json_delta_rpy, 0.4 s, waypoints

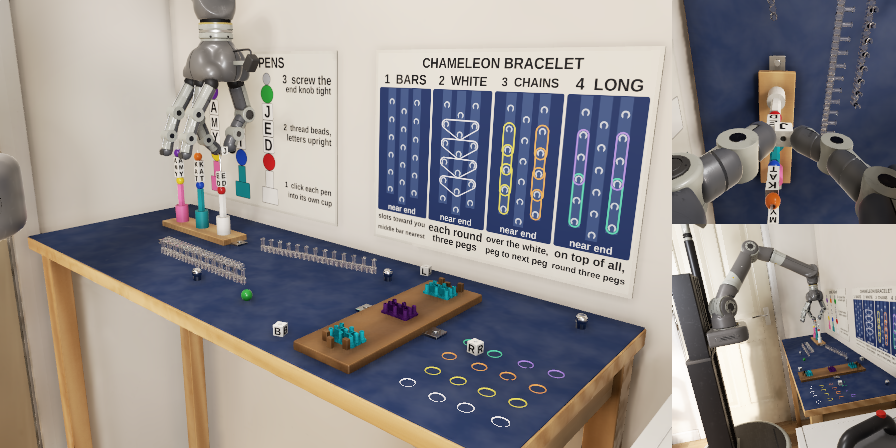R 618 109 192, -1 -1 -100, -99 15 0, 9, tips 0 -18 176, 30 95 176, 0 15 178, -30 95 176. Base. Camera -156 -706 336, 78 57 -26, 59 -81 0

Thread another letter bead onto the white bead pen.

{"arm": {"position": {"x": 10.9, "y": 20.0, "z": 3.8}, "rotation": {"roll": 0.3, "pitch": -0.3, "yaw": 0.3}, "grip": 0.00, "thumb": {"thumb_x": 0.0, "thumb_y": 5.3, "thumb_z": -1.8}, "index": {"index_x": 0.0, "index_y": 0.3, "index_z": 0.0}, "middle": {"middle_x": 0.0, "middle_y": -8.8, "middle_z": -3.3}, "ring": {"ring_x": 0.0, "ring_y": 0.8, "ring_z": -0.4}}, "base": {"forward": 0.0, "left": 0.0, "turn_left": -0.1}}
